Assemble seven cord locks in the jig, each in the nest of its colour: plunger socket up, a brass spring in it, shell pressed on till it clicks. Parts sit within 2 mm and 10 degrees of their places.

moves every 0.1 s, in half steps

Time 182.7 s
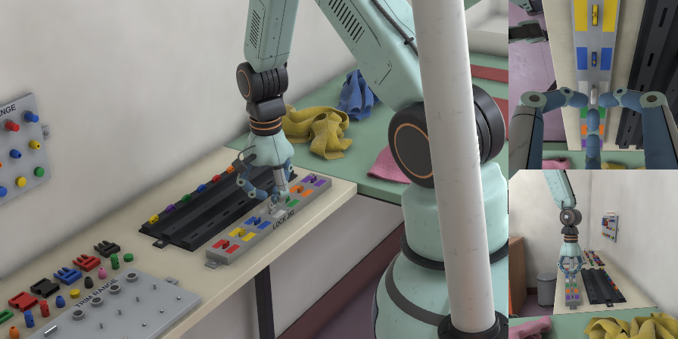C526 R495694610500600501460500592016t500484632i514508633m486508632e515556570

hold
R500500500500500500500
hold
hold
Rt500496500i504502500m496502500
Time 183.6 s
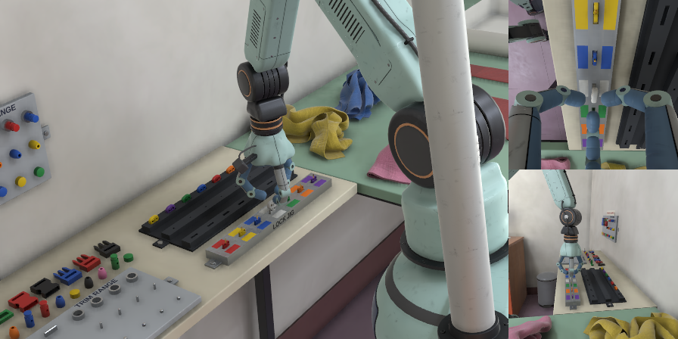C526 R496694610502600503460498591024t500480632i517510633m483510632e515556570

R508502506513498489500
R506506506515496489500
R505510503515496489500
R503512501512498492500
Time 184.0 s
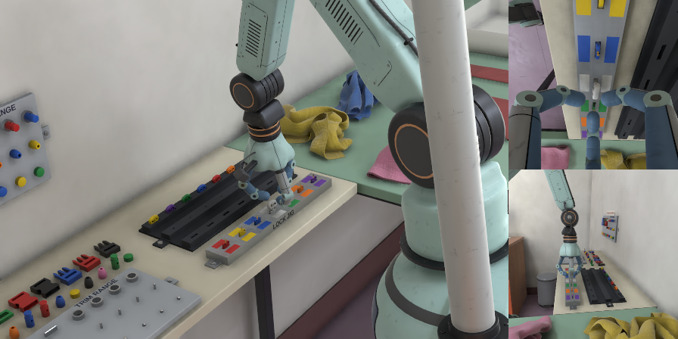C526 R498695612509599513457492590024t500480632i517510633m483510633e512556568

R500512500508498493500
R500510500
R500508500502500499500
hold
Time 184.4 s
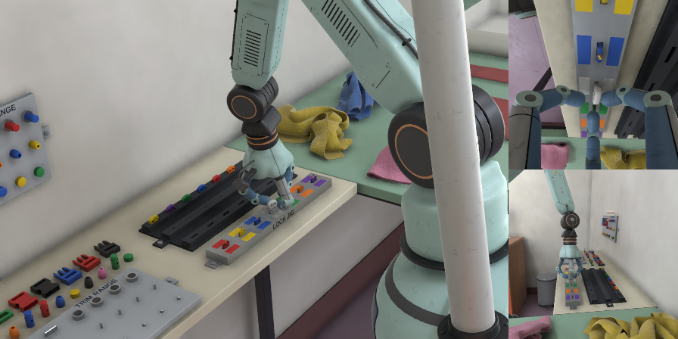C526 R498698612512598517456490589024t500480632i517510633m483510633e510558569

R500502500
R500502500
hold
hold
Rt500505500i495497500m504498500
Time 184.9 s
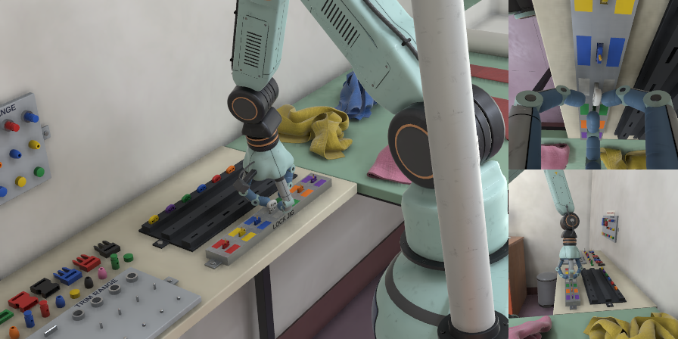C526 R498698612512598517456490589024t500480632i517510633m483510633e510558569

hold
Rt500505500m504498500
Rt500504500i495497499m504497500
Rt500504500i495497499m504497500
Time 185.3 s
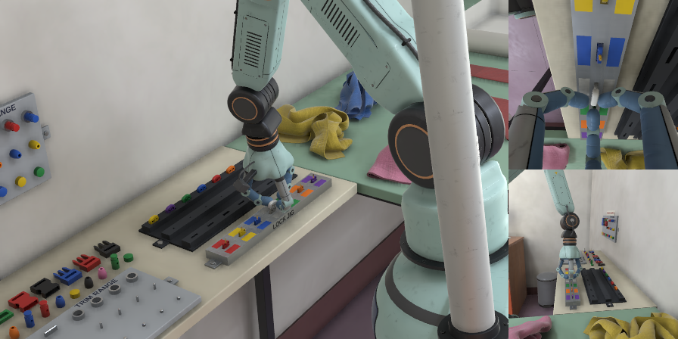C526 R498698612512598517456490589013t500486632i512507633m487508633e510558569

Rt500504500i495497500m504497500
Rt500499500i500500499m505498500
Ri501500499m505498500
Rm505498500
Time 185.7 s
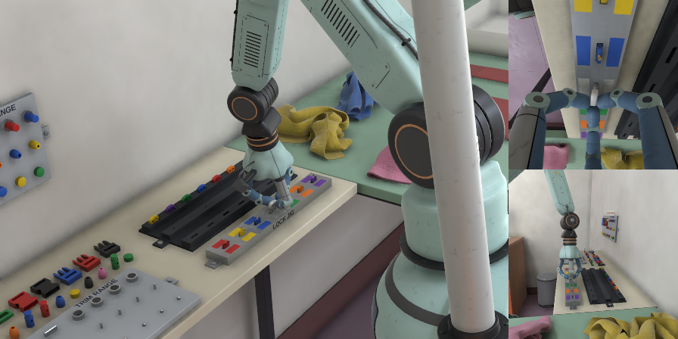C526 R498698612512598517456490589008t500487633i511507633m492505633e510558569

Rt500501500i499499500m502498500
Ri498498499m500500499
hold
hold
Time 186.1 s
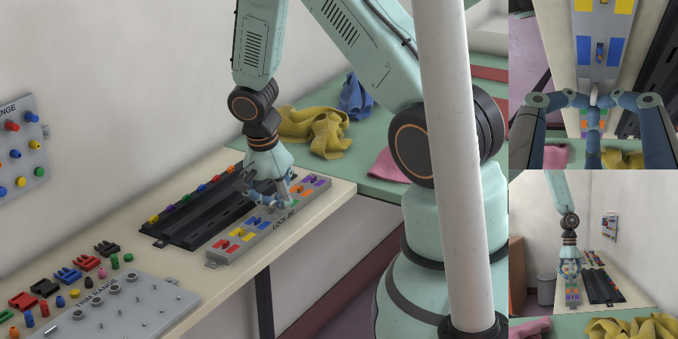C526 R498698612512598517456490589006t500487633i511507633m494504632e510558569

hold
hold
R498500501
R499500503
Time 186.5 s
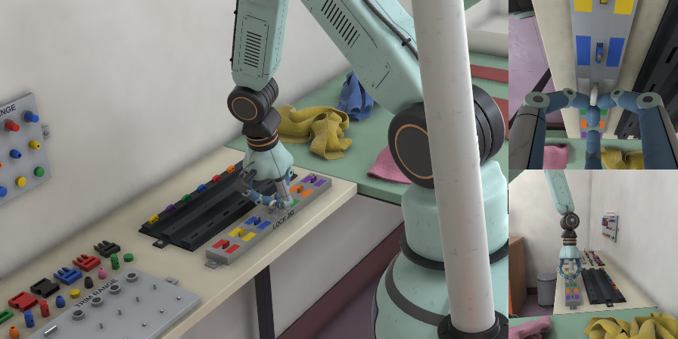C526 R498698612512598517456490589006t500487633i511507633m493504632e510558569

R499498503i498498499m501499500
R497498503t500501499
hold
Ri499499499
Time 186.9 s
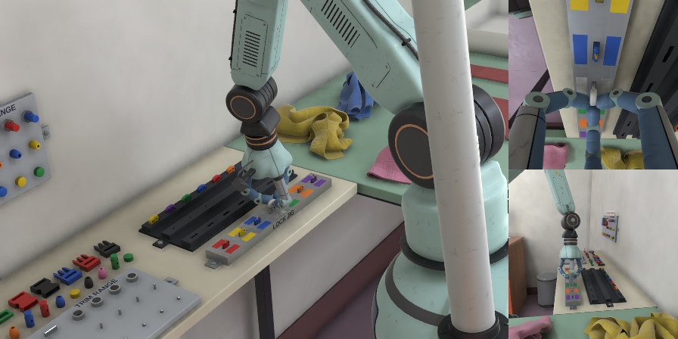C526 R497698612512598517456490589005t500487632i510506633m494503632e510558569

hold
hold
Ri499500500
Rt500500501i500500501
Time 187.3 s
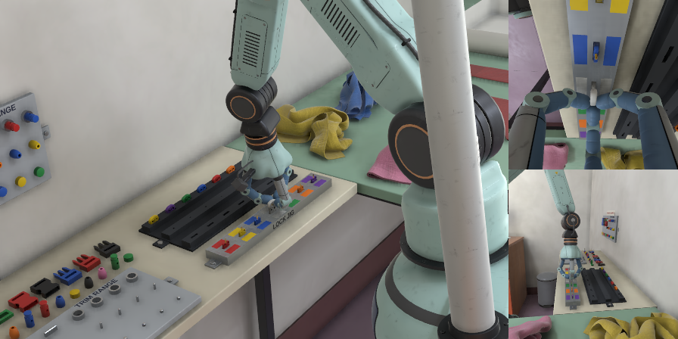C526 R497698612512598517456490589005t500487632i510506633m494503632e510558569

Rt500498500i502501500m498501500
Rt500495500i504502500m496502500
hold
Rt500499500m494504500
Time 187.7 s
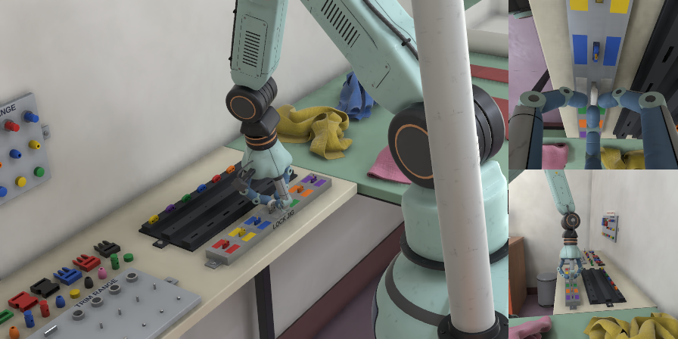C526 R497698612512598517456490589013t500483632i513508633m491505632e510558569

hold
Rt500501500
hold
hold
R500498500i500499499m499500500
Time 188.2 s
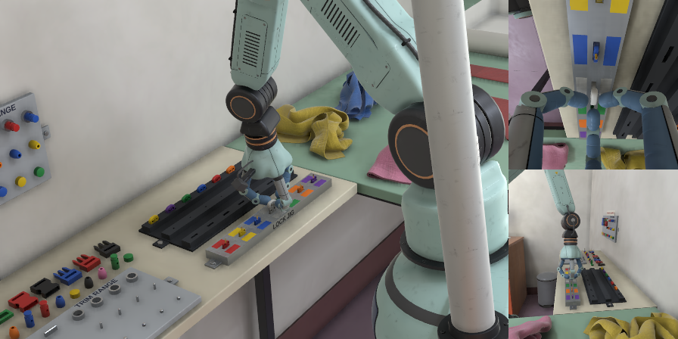C526 R497698612512598517456490589016t500484632i514509633m487508632e510558569

R500492500
R500486500496502501500
R499484498491502505500
R498488494487502511500
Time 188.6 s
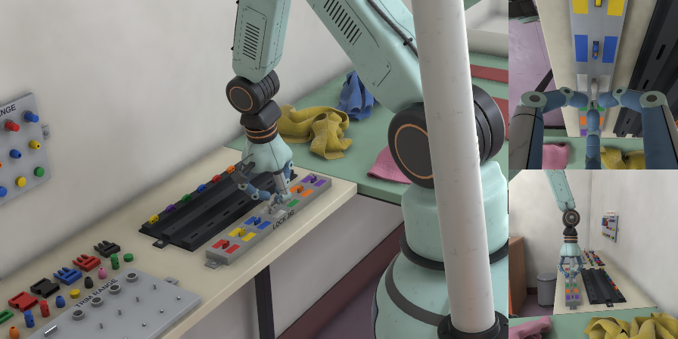C526 R497695612509599513457492590016t500484632i514508632m486508632e511557568

R495492491481504514500
R493496490481504514500
R493498492485502511500
R494500495492502507500
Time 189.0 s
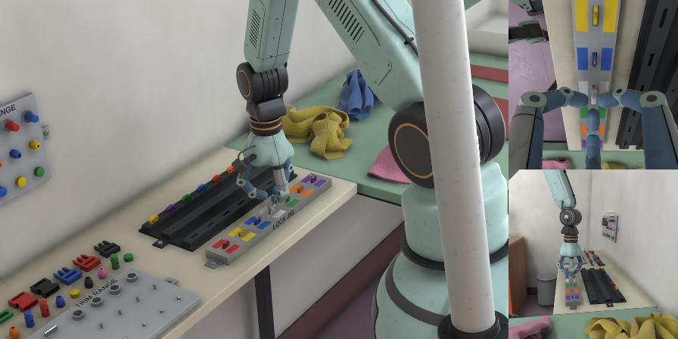C526 R495694610501600501460499592016t500484632i514508632m486508632e515556570

hold
R500500500498500501500
hold
hold
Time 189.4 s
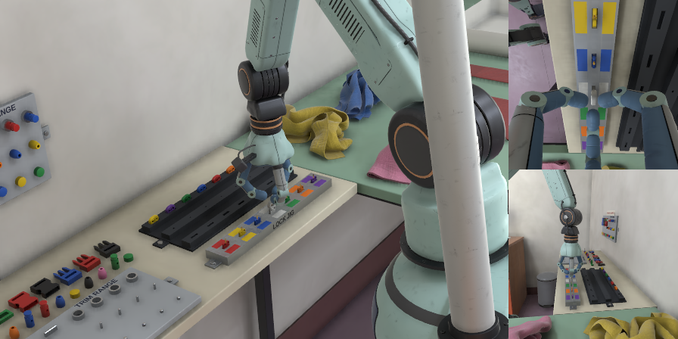C526 R495694609500600500460500592016t500484632i514508632m486508632e515556571

Rt500505500i496498500m504498500
R500502500
R500504500t500505500i496498500
R500504500t500504500i496498500m504498500
